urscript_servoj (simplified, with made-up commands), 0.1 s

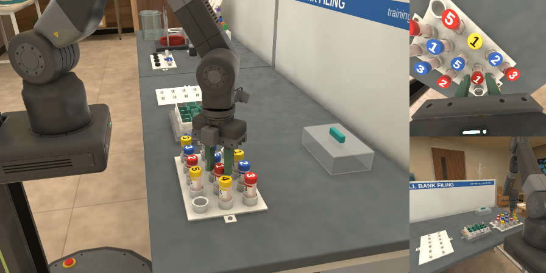R joints 22 48 102 0 30 -68, 428 -220 73, 0 0 -100, 71 -70 0, 35. Torso joints 525. Base. Camera 288 -889 502, 14 88 -46, 98 -18 -3
servoj([0.3869, 0.8299, 1.7814, 0.0060, 0.5272, -1.1825])
rq_move(173)
set_torso([0.525])
set_base([0.000, 0.000, 0.0000])

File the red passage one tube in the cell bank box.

servoj([0.3866, 0.8287, 1.7822, 0.0063, 0.5286, -1.1827])
rq_move(205)
